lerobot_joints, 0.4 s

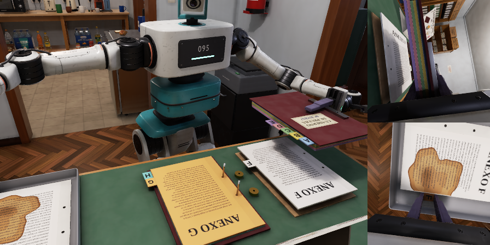R joints 85 93 -93 54 -85 84 -117, 270 -755 18, -1 0 -100, 98 -22 -1, 33. L joints 32 49 -25 77 144 -84 5, 479 197 155, 0 -100 1, 0 1 100, 37. Torso joints 325. Base. Camera 907 -564 536, -74 48 -48, 53 85 2
{"right_j1.pos": 84.5, "right_j2.pos": 93.1, "right_j3.pos": -92.6, "right_j4.pos": 54.1, "right_j5.pos": -85.1, "right_j6.pos": 84.1, "right_j7.pos": -116.8, "right_grip.pos": 26, "left_j1.pos": 32.3, "left_j2.pos": 49.2, "left_j3.pos": -25.2, "left_j4.pos": 77.1, "left_j5.pos": 143.8, "left_j6.pos": -83.8, "left_j7.pos": 4.9, "left_grip.pos": 29, "t1.pos": 324.8, "forward.pos": 0.0, "left.pos": 0.0, "turn_left.pos": 0.0}

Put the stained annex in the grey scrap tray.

{"right_j1.pos": 84.4, "right_j2.pos": 92.8, "right_j3.pos": -92.7, "right_j4.pos": 52.7, "right_j5.pos": -84.0, "right_j6.pos": 84.2, "right_j7.pos": -117.8, "right_grip.pos": 41, "left_j1.pos": 32.0, "left_j2.pos": 49.1, "left_j3.pos": -24.9, "left_j4.pos": 77.3, "left_j5.pos": 144.6, "left_j6.pos": -83.7, "left_j7.pos": 4.8, "left_grip.pos": 0, "t1.pos": 325.3, "forward.pos": 0.0, "left.pos": 0.0, "turn_left.pos": 0.0}
